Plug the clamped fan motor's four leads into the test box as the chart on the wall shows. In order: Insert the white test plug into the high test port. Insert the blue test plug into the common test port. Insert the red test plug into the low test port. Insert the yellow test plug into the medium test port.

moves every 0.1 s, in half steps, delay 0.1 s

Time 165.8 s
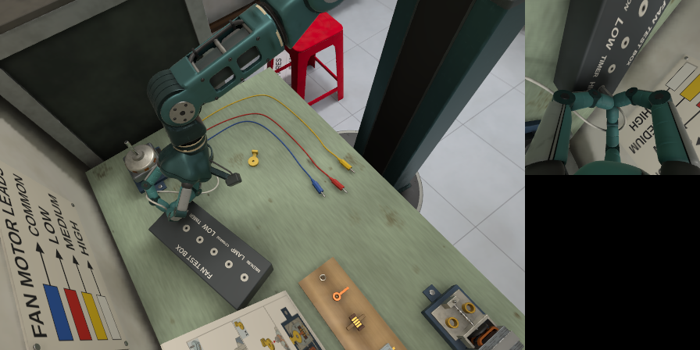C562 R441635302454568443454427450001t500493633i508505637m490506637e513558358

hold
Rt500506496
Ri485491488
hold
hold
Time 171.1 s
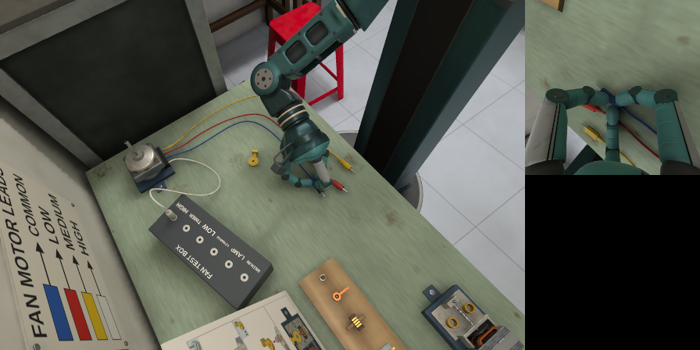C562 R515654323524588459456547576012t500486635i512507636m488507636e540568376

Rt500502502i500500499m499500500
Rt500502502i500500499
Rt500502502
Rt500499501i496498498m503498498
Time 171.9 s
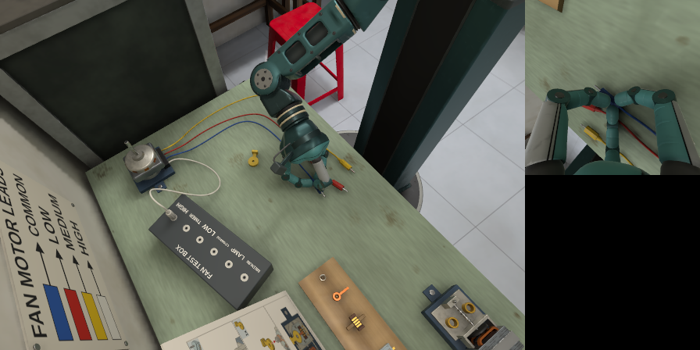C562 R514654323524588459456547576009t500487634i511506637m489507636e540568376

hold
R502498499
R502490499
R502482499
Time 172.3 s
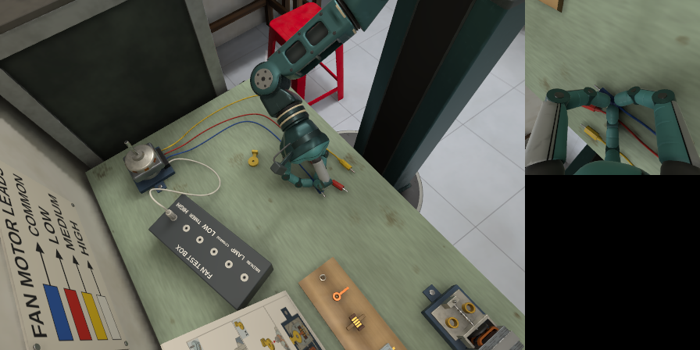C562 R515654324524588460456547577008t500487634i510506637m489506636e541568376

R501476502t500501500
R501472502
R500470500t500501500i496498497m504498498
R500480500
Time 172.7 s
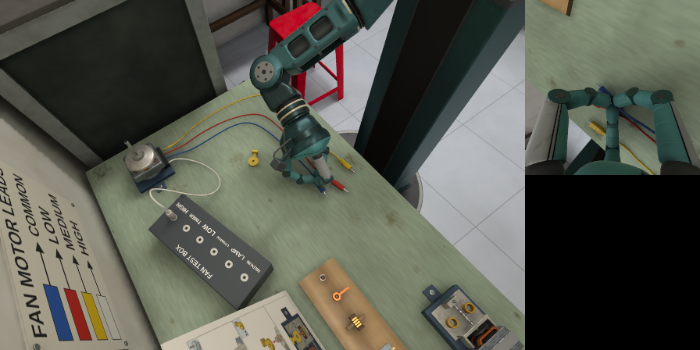C562 R515649324524588460456547577005t500488634i509505636m491505635e544569377

Rt500501500
Ri496498498m503498498
hold
Rt500501500
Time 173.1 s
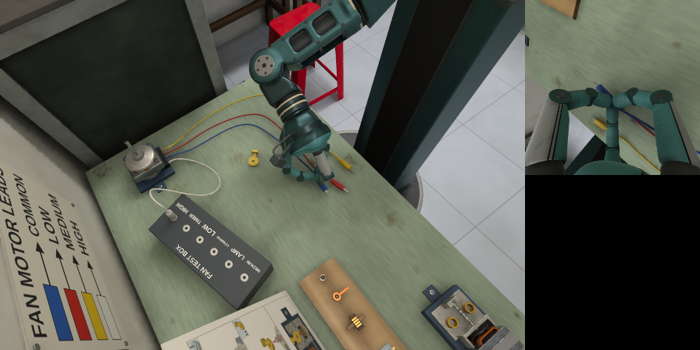C562 R515647324524588460456547577003t500489634i508505635m491505635e546569378

R494492509498506504500m504498498
R485476524496518512500
R469456544496530522500
R453436560496542529500i496497497
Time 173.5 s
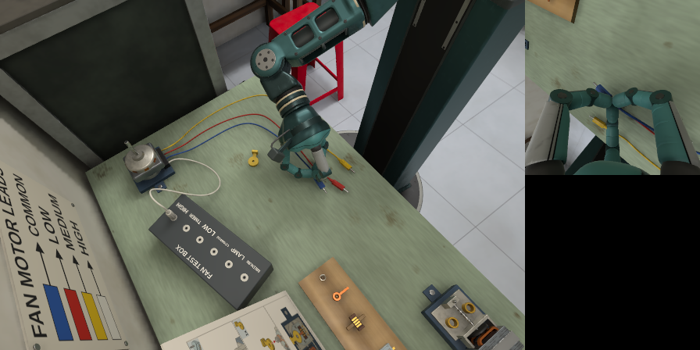C562 R513645326518589457458546578003t500490634i508505636m492505636e550569379

R437424561496542534500
R425418550497534535500
R412422527499518534500
R405428501502500535500
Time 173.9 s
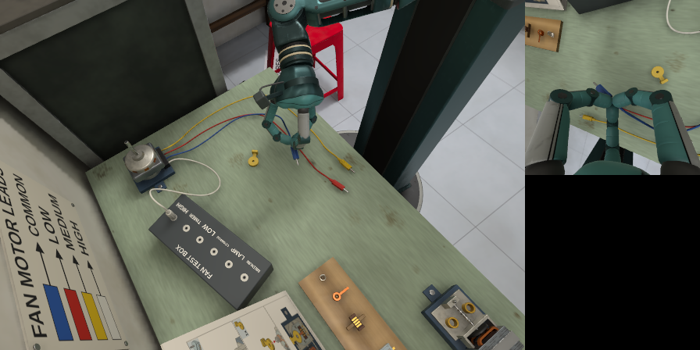C562 R500630337486588454471541587003t500490634i508505636m492505636e566567378

R409442479507484536500
R427460467516472542500
R446476459521464546500
R459484453522462548500
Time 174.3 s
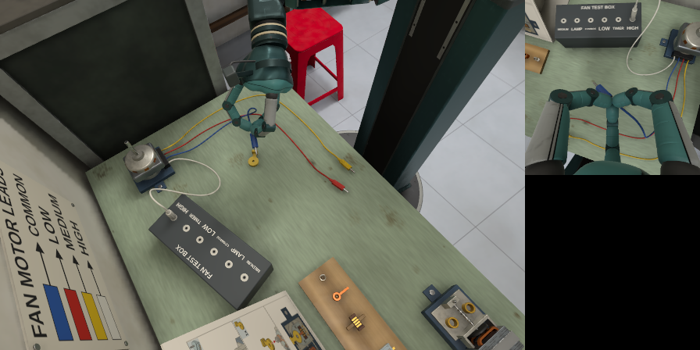C562 R482618335467584456455527585002t500490634i508505636m492505636e558568379

R465490451524460547500
R468496452524460547500
R470500451524458544500
R474504450523458542500
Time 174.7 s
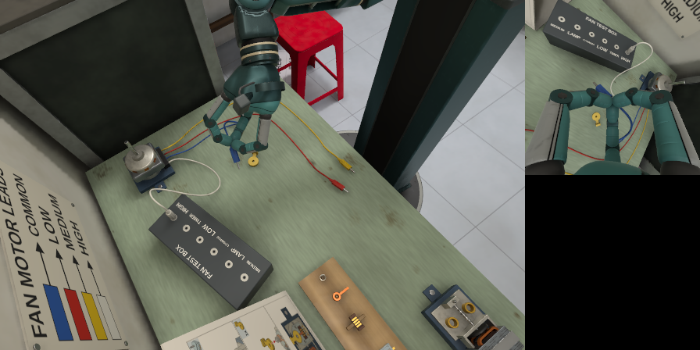C562 R473615325451577459429493570002t500490634i508505636m492505636e552568380

R476506449523458542500
R481508450525458541500
R483508449525456541500
R485512448527456540500
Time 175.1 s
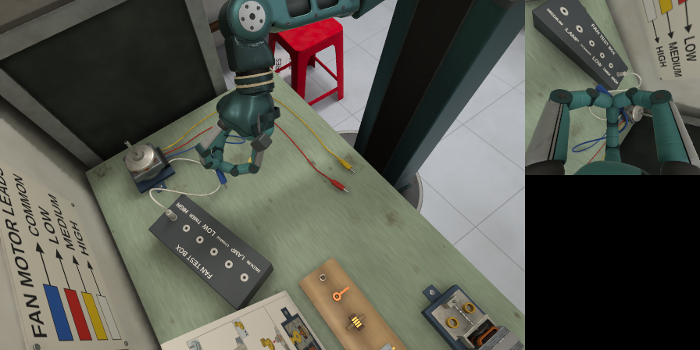C562 R468616314442568455419459542002t500490634i508505636m492505636e546569377

R483516446527454537500
R485516445526454536500
R490518445528454534500
R491522443529452533500
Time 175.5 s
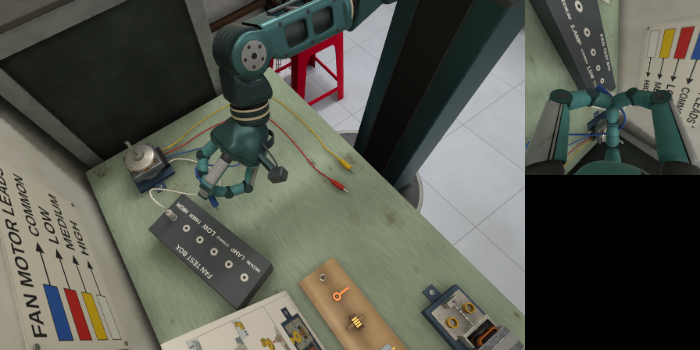C562 R464619303440561448427432505002t500490634i508505636m492505636e539568372

R496526443529452529500
R497528445527456523500
R500526450525462517500
R501522458522468512500
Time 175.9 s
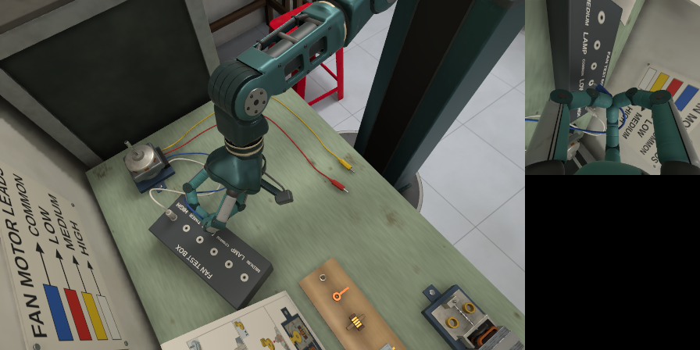C562 R463624291446560441447421468002t500490634i508505636m492505636e532566364

R503516472514478507500
R502510484508490504500
hold
hold
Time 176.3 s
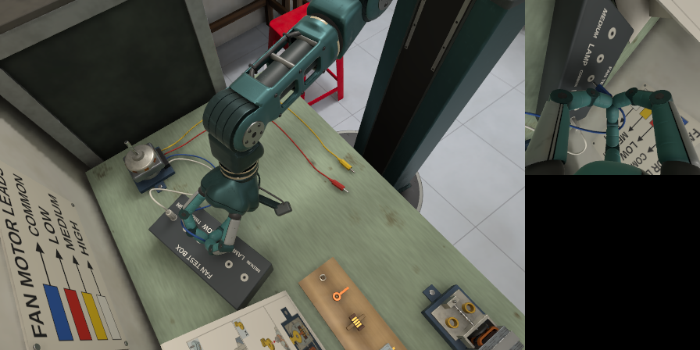C562 R463628284452563439459423451002t500490634i508505636m492505636e528564358

hold
hold
R500504500
R500508500
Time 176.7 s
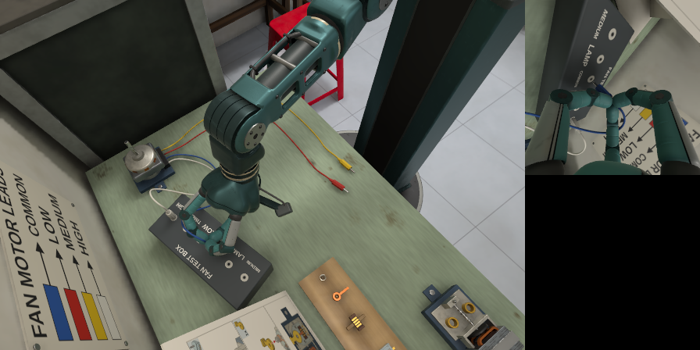C562 R463628284452564440459423451002t500490634i508505636m492505636e528564358

R500508500
R500506500
R500506500
R500508500
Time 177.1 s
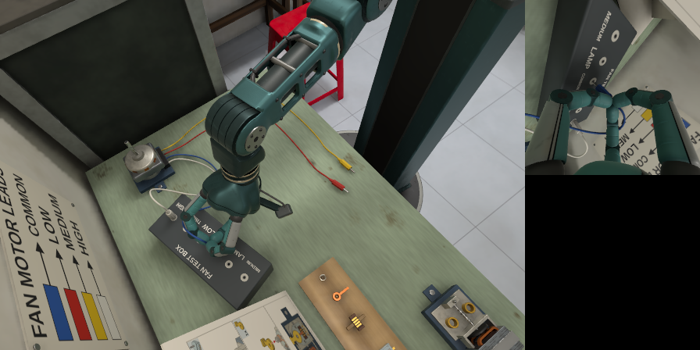C562 R464630284452563440459423451002t500490634i508505636m492505636e528564357

R500508500
R500508500
hold
hold
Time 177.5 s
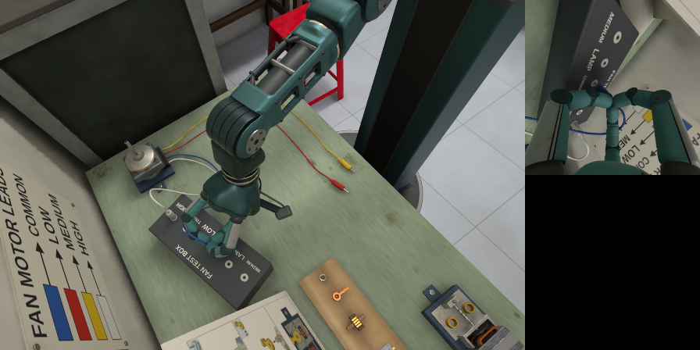C562 R463631284452563439459423452003t500490634i508505636m492505636e527563357

R501504502502498499500
hold
hold
R500510500t500501500i494497497m505497497
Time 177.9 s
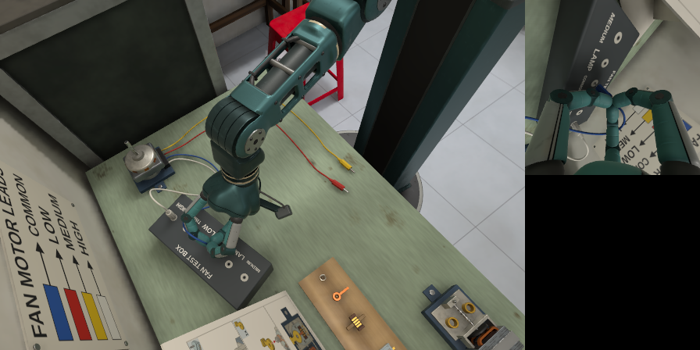C562 R463631284452564439460423451003t500490634i508505636m492505636e527563357

R499516503t500504497i491495493m509495493
R501518504t500507496i488493490m512493491
R502518503i487493490m513493490
R504522502
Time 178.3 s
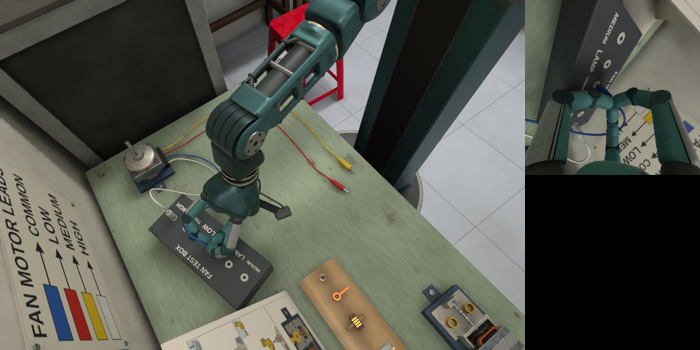C562 R463632284452563439460422451001t500493633i508505636m492505636e527563356

R504524502
R502526503
R503528505
R504524507
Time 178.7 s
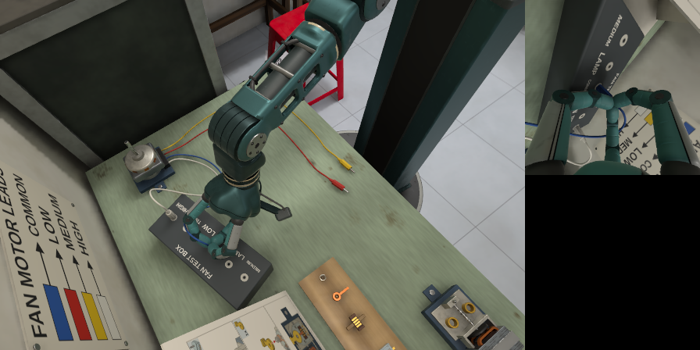C562 R463634284452563439460422452001t500493633i508505636m491505636e526563356

R508522509
hold
R507522507
R506522506
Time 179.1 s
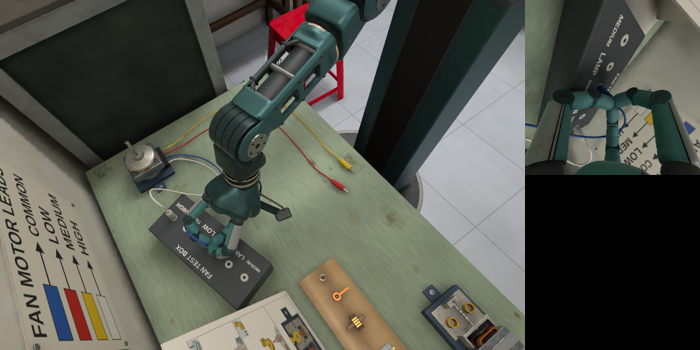C562 R463634284451562439461422452001t500493633i508505636m491505636e526563356

hold
hold
R502514503
R501506502
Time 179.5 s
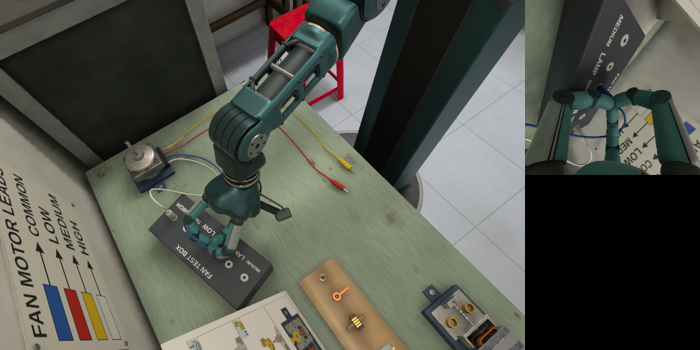C562 R463634284452562439460422452001t500493633i508505636m491505636e526563356

R500502500
R500498500
hold
Rt500505497i486492489
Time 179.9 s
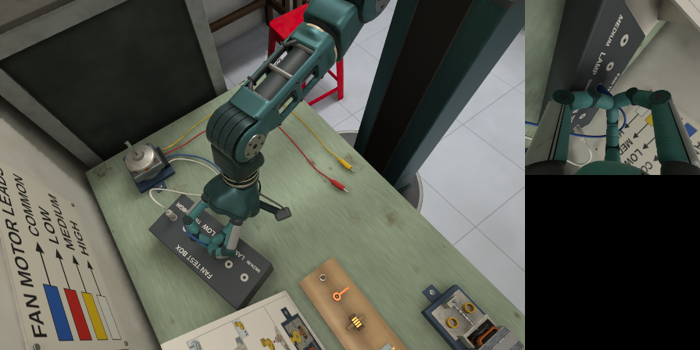C562 R463634284453564440459423451001t500493633i508505636m492505636e526563356

Rm513492490
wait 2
Rt500504497i488493490m512493490
R499502498t500498500i496498495m504498495
R500502500t500491502i505503499m496503499
R501502502t500489503i508505500m492504500
Ri509505501m491505501
R501500502i506503501m494503501
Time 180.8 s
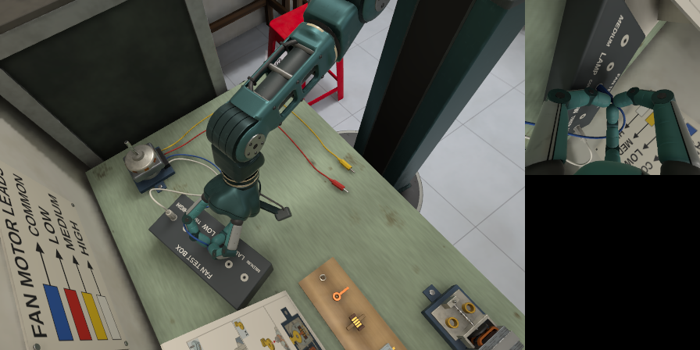C562 R463634284452564439459423451010t500486635i511506635m489506635e526563356

Ri502501501m498501501
hold
hold
R519482521490510499500
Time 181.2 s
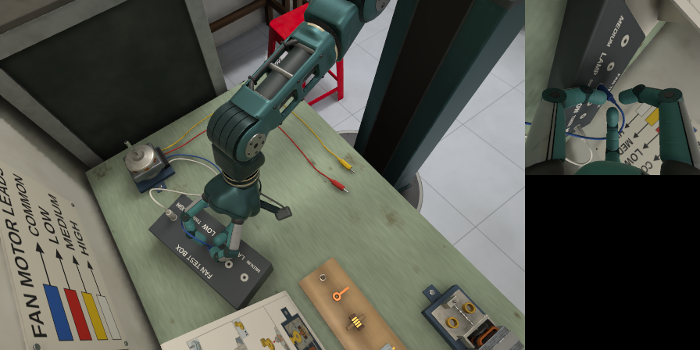C562 R463634284452564440459423451021t500482636i516509637m484509637e527563356

R543462543478520496500
R572454565468534481500
R590452574464546464500
R597464575467550450500
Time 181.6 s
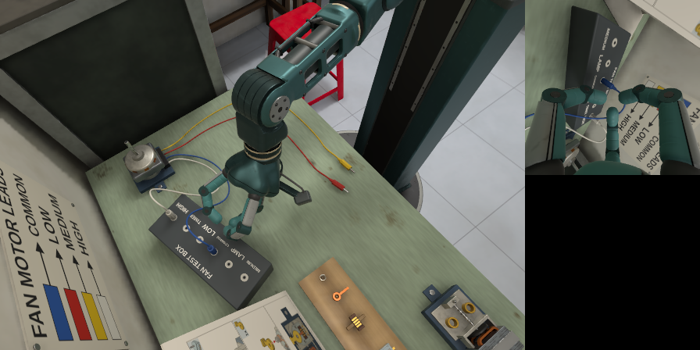C562 R473626293447559439445421472020t500482636i516509637m484509637e537567368

R595478567471550442500
R586494558480548437500
R584504555486546432500
R581512550491542432500
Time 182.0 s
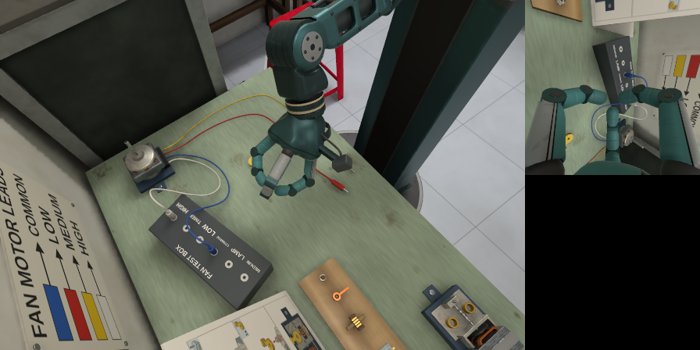C562 R493623307453569446414449509020t500482636i516509637m484509637e553568383

R578518549494542430500
R573528545498540429500
R568538541503538428500
R559546535506536429500
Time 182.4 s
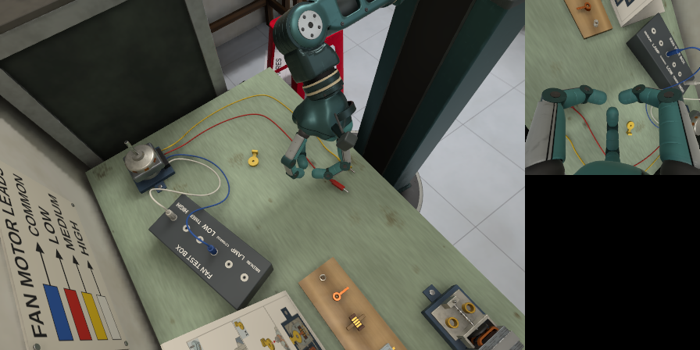C562 R509628317478586454408496538020t500482636i516509637m484509637e560567387

R550552532508534430500
R539556527511532433500
R532558522511526437500
R523554516512518449500
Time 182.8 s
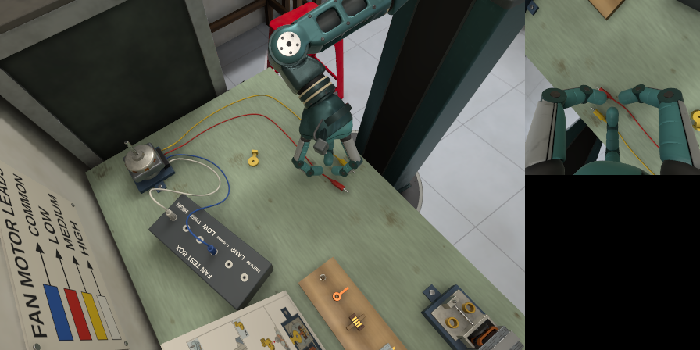C562 R521639324512591461428535560020t500482636i516509637m484509637e558568383

R514546510511512462500
R506528506507506478500
R502510503
hold
